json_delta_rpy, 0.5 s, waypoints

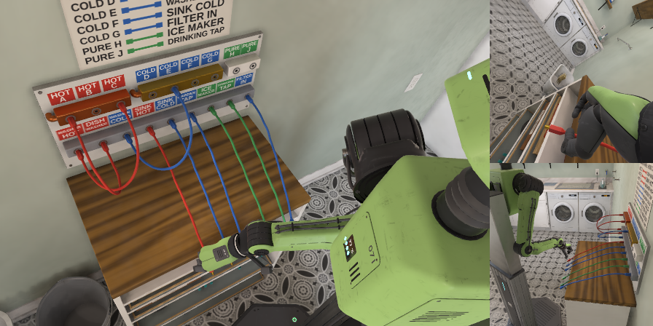R 320 -189 872, 12 -31 -94, 92 39 -1, 12, tips 18 28 107, 18 66 108, 6 44 74, -10 40 66. Base. Camera 364 212 1904, -12 -59 -80, -99 2 13

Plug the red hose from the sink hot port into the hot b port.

{"arm": {"position": {"x": 12.2, "y": -25.3, "z": -36.6}, "rotation": {"roll": 0.2, "pitch": -5.4, "yaw": -1.1}, "thumb": {"thumb_x": 0.1, "thumb_y": -0.2, "thumb_z": 0.0}, "index": {"index_x": 0.0, "index_y": 0.0, "index_z": -0.1}, "middle": {"middle_x": 0.2, "middle_y": 0.1, "middle_z": -0.5}, "ring": {"ring_x": 0.0, "ring_y": 0.1, "ring_z": -0.5}}, "base": {"forward": -0.1, "left": 0.0, "turn_left": 0.0}}
